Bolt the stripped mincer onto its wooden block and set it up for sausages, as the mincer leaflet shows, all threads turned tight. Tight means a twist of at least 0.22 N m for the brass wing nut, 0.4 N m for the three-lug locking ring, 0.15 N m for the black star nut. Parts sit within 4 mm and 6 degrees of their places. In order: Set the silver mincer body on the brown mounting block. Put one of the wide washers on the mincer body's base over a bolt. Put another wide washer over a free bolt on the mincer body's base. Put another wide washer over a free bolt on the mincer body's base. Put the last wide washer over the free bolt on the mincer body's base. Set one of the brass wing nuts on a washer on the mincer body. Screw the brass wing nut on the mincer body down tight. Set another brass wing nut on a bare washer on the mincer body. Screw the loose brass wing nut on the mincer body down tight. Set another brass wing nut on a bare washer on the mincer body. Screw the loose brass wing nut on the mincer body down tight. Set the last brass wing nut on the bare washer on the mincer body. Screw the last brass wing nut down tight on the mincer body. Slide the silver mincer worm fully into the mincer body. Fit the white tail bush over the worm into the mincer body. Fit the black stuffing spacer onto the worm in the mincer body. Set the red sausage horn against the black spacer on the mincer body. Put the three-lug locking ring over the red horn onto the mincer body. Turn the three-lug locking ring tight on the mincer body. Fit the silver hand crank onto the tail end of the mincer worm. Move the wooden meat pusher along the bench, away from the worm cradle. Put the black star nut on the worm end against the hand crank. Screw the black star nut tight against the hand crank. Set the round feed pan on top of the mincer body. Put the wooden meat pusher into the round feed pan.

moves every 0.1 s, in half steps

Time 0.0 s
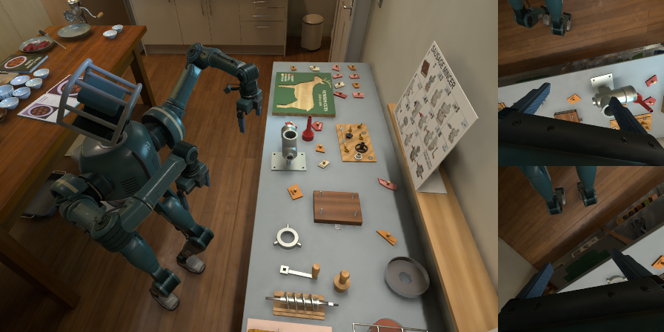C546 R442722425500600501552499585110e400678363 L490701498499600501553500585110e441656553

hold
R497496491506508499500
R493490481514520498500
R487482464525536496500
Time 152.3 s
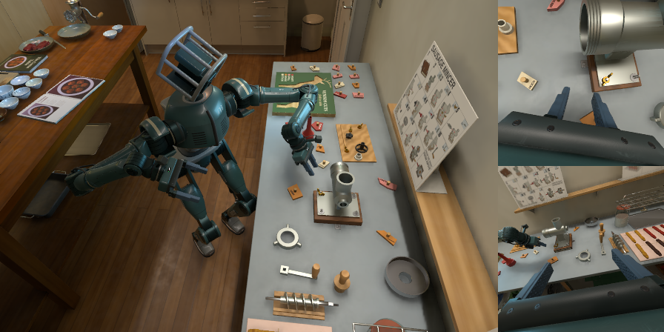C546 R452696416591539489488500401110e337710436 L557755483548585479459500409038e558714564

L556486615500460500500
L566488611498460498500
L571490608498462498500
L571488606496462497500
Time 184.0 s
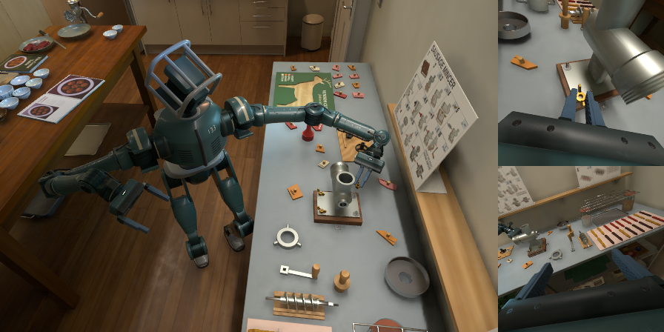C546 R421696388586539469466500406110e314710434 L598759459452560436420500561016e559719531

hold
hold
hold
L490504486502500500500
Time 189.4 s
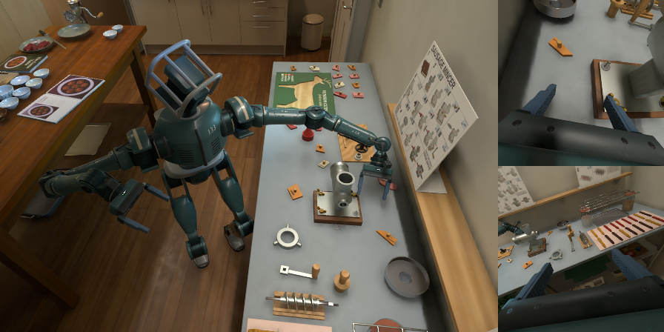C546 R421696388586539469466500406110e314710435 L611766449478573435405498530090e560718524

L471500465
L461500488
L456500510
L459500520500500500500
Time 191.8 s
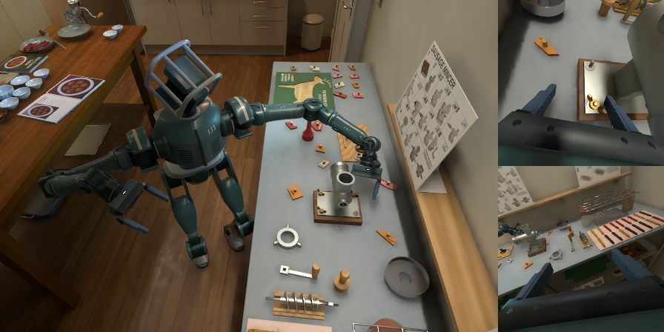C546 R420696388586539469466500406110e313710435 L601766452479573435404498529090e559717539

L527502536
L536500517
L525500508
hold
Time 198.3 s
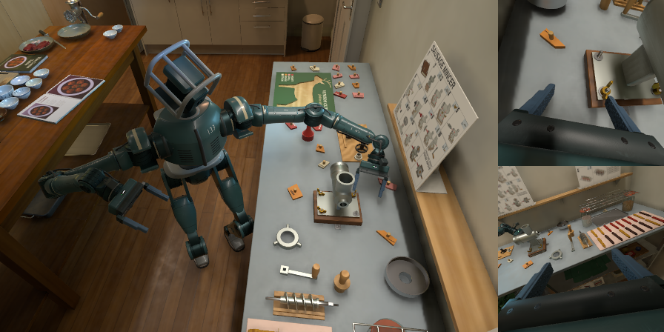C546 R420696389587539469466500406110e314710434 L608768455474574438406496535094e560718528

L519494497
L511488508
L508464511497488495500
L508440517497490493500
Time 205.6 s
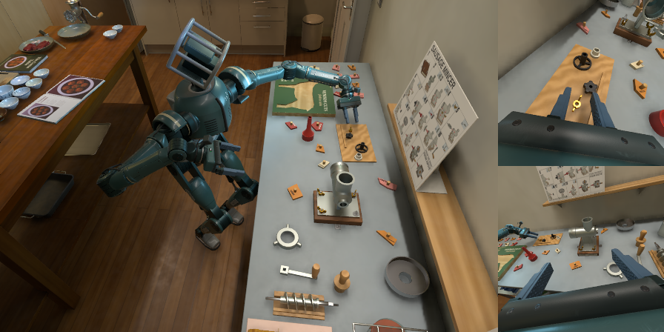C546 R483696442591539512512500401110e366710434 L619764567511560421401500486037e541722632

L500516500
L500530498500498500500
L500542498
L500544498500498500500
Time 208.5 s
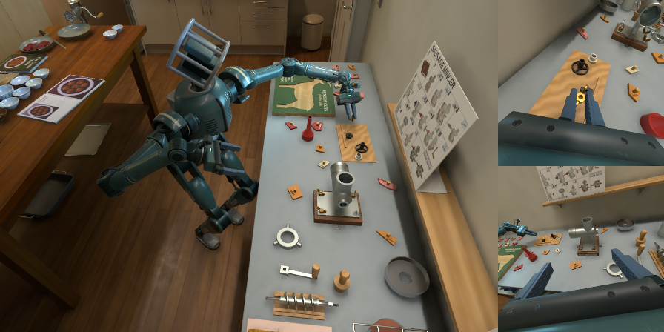C546 R483696442591539512512500401110e366710434 L617755567512560421401500486016e540719635

L483384504498506500500
L483384506500506500500
L483382504500506502500
L484386502500504502500
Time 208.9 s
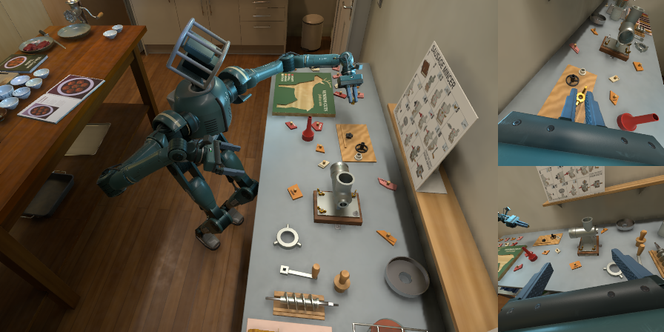C546 R483696442591539512512500401110e366710434 L614730568508560421401500489016e540713635

L486396502500504500500
L487410504500504500500
L490432502500504500500e506472485
L494452501e501478490
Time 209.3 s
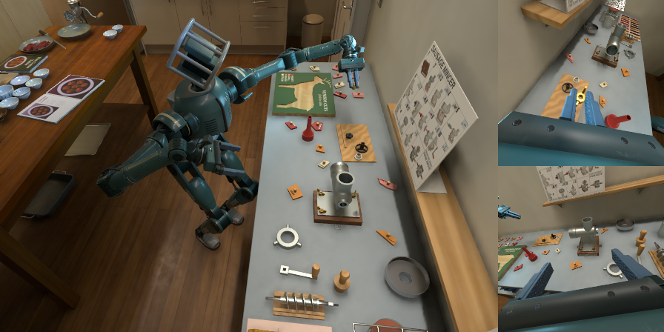C546 R483696442591539511512500401110e366711434 L611711569506560421400500492016e541707632

L498474500
hold
L500500500
hold
B500499499
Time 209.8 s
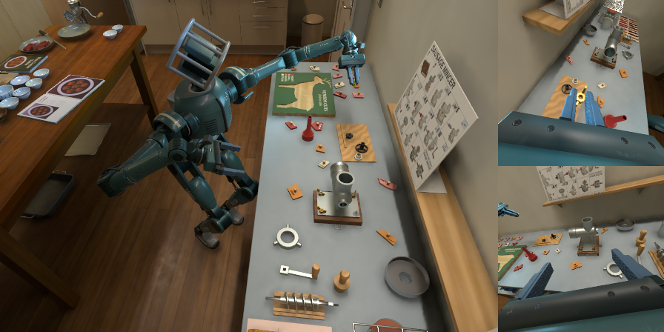C546 R483696442591539512512500401110e367711434 L611707569506560420400500492016e542705631

B503496489
B507490472
B511484454
B513479443
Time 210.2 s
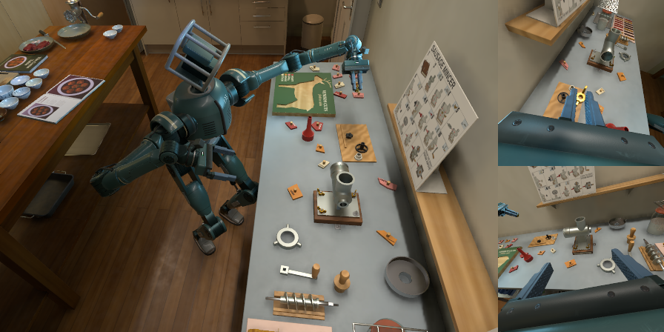C546 R474696434592539505505500400110e358711435 L611708551500560420400500500016e547705618

B514478441
B512481447
B509486460
L501500504498500500500 B505493479
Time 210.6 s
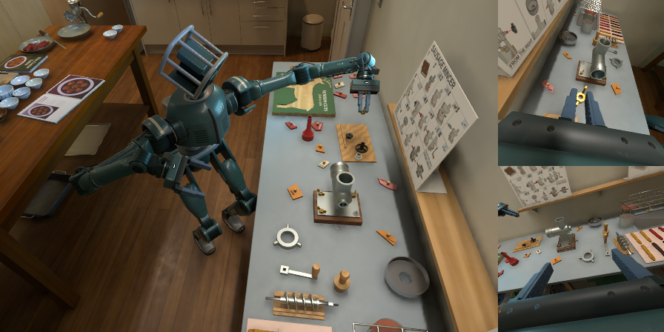C546 R454696419591539491490500401110e339711438 L607707513488561421401500515016e554705590

B503497488
B506495480
B512489461
B517484446
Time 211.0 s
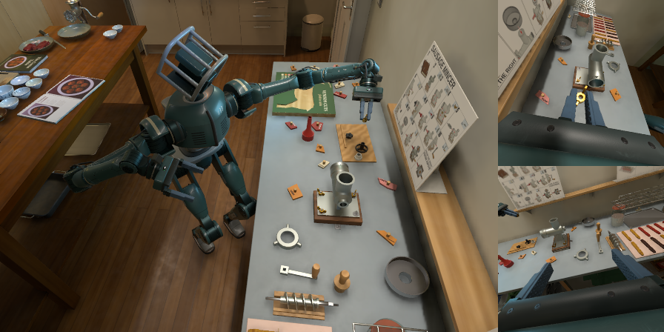C546 R445696414591539484483500401110e332711440 L605707498482559422402500522016e557706577

B519482441
B518484444
B514487455
B509492471
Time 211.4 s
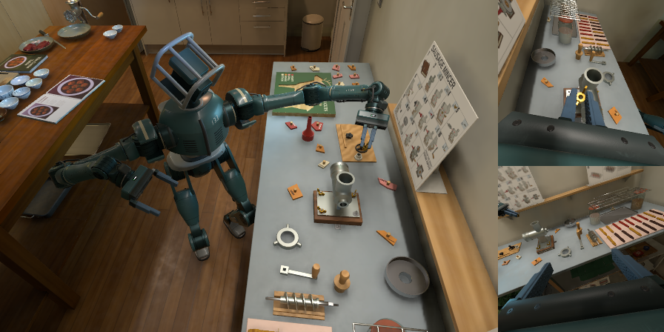C546 R424696402587539470467500406110e316711447 L595708459470560426407500538016e560706546

B504496487
B505497485
B511494469
B519491451
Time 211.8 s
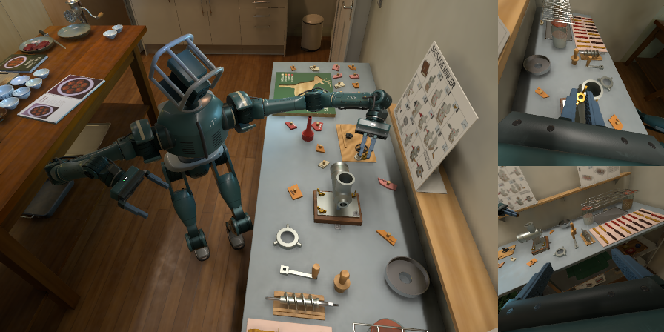C546 R416696400585539464461500408110e311711451 L590707447465559427410500543016e560706534

B523488442
B523488441
B519489449
B513493465
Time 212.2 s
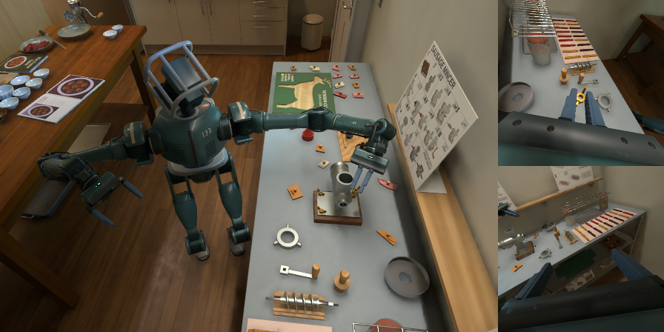C546 R394696392578539451447500415110e299711460 L573708409454560435418500558016e559706501

B506497484
hold
hold
hold
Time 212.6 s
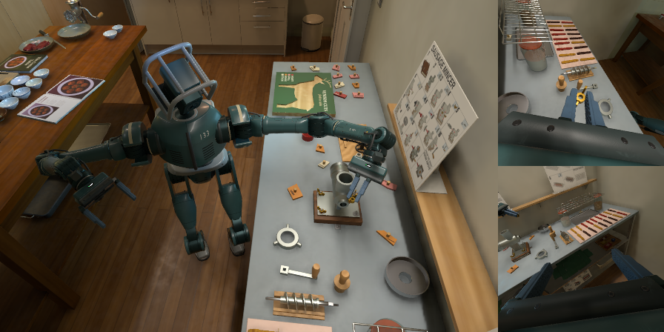C546 R390696392576539449444500417110e297711462 L570707404452560436420500560016e558706496

hold
hold
hold
L504478503498490498500
L507456507495476493500
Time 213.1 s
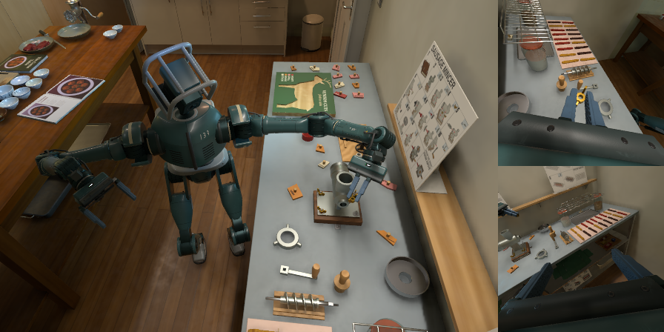C546 R390696392576539449444500417110e297711462 L570706403454560434418501558016e559705497

L515432518492462489500
L526430530492456487500
L543470549494464485500
L557526563498478486500
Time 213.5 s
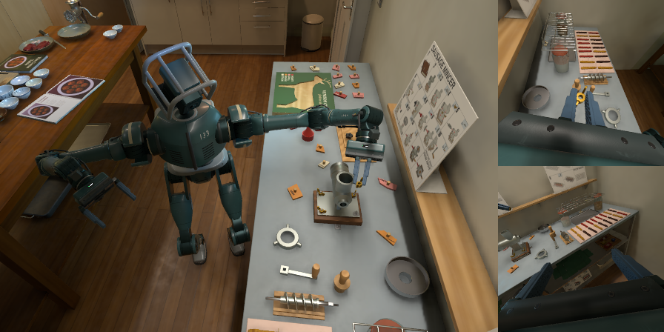C546 R390696392576539449444500417110e297711462 L576695410480559422406512533016e560706508

L561566566500492488500
L557586563503502490500
L554592561505506493500
L554594561505506493500
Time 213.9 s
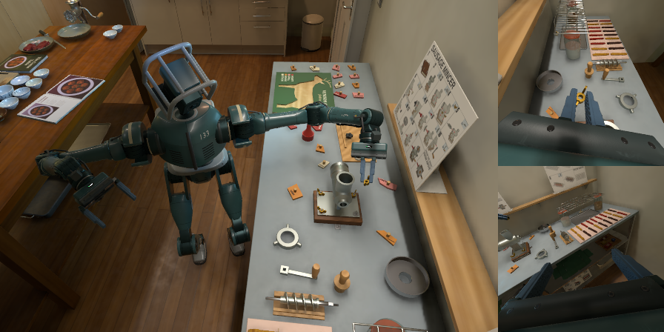C546 R390696392576539449444500417110e297711462 L588711423486562423407518532016e559712522

L552594556505504495500
L549598550
L540604528503496507500
L529610506502488516500
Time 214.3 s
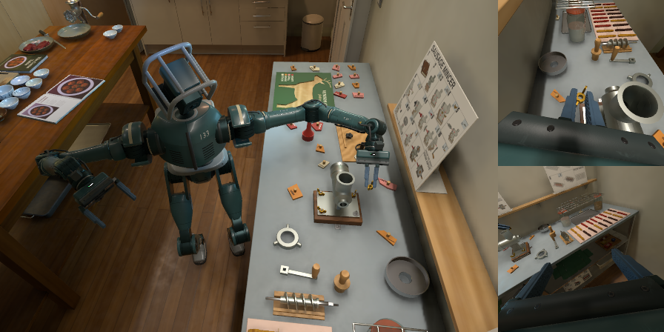C546 R390696392576539449444500417110e297711462 L598732433486564424407518533016e558714530

L516616488500490524500
L505610482500498528500
L491580495501522520500
L482546511501542510500
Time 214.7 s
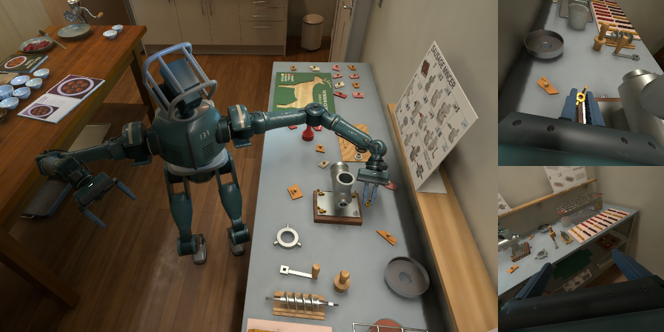C546 R390696392576539449444500417110e297711462 L599754431473561425406501535016e559715523

L479520521499550504500
L481512521500548500500
L485506516500538500500e503500440
L488504510500526500500e499498453
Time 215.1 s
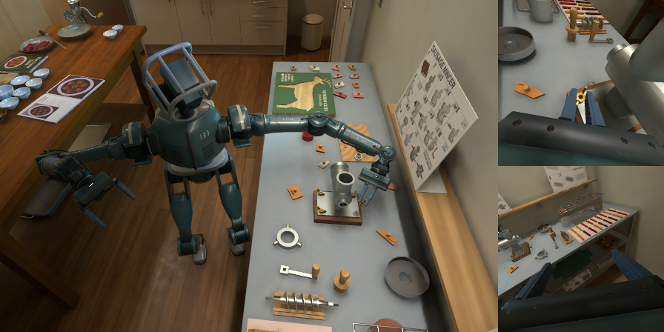C546 R390696392576539449444500417110e297711462 L596758435450560438422500563016e560716510

L495500505
L498502502500504500500
hold
L500500500
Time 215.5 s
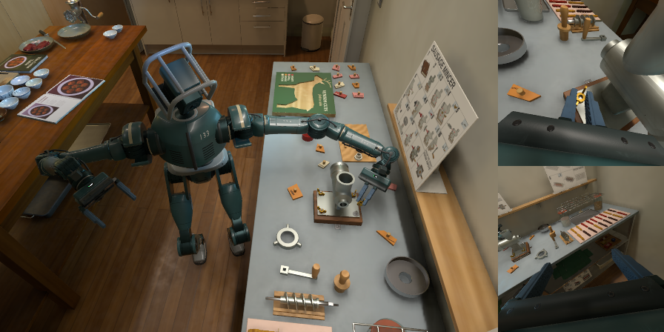C546 R390696392576539449444500417110e297711462 L595758436446560441426500567016e560716506

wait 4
L502500502
hold
hold
hold
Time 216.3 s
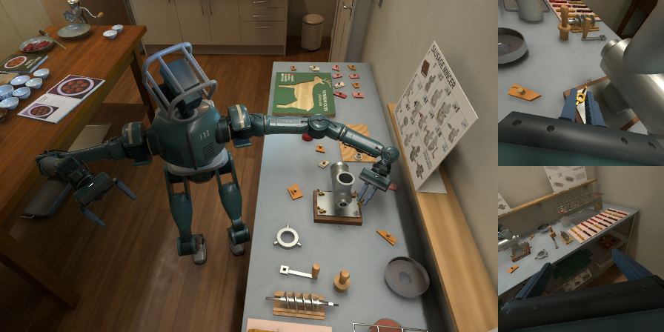C546 R390696392576539449444500417110e297711462 L595758436446560441426500567016e560716506

L490510488
L481518479502500500500
L481524479
L488526488
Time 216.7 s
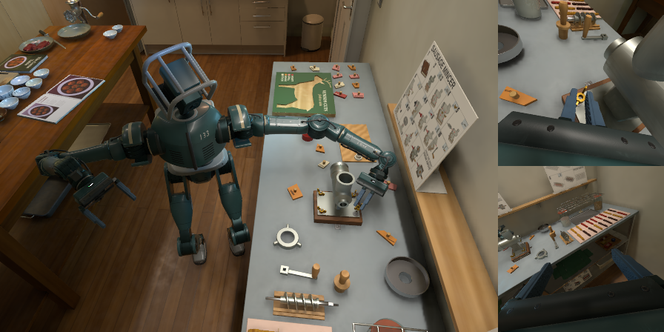C546 R390696392576539449444500417110e297711462 L592762433446560441426499567016e560716507

L495524495
L498518500
L500512500
L500512500502500498500
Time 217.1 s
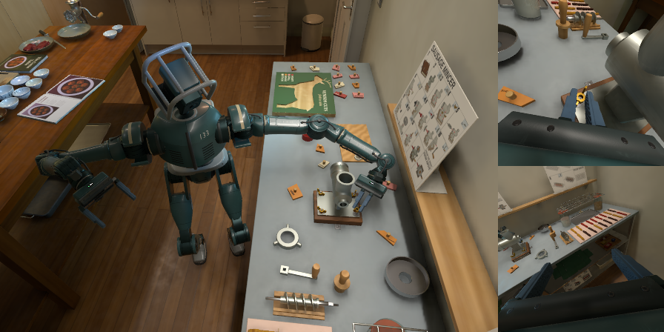C546 R390696392576539449444500417110e297711462 L592763433446559440426500567016e560717507

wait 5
L500510498
L500508500
L498508500
L500508502
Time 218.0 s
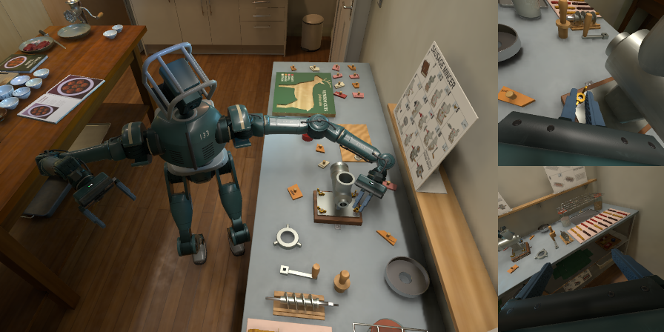C546 R390696392576539449444500417110e297711462 L592763433446560440426500567016e560717507

hold
L502508502
L502506500
L504508501
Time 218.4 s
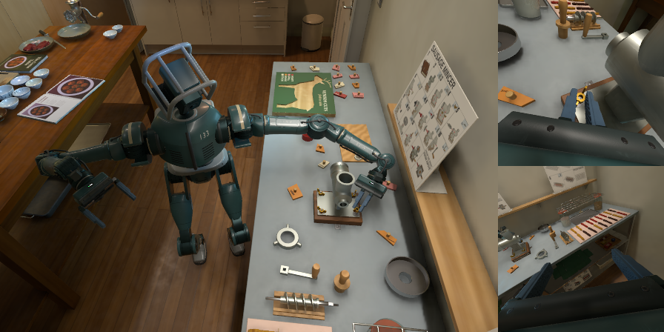C546 R390696392576539449444500417110e297711462 L592763433446560441426500567016e560717507

hold
L502508498
hold
L502506498
L500506498
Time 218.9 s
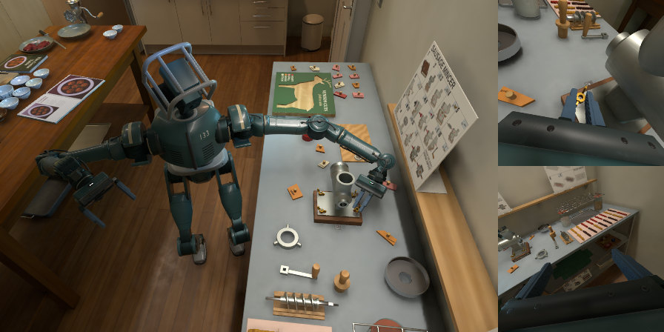C546 R390696392576539449444500417110e297711462 L592763433446560441426500568016e560717506

L498508498
L500504500
L502500502
L502502502
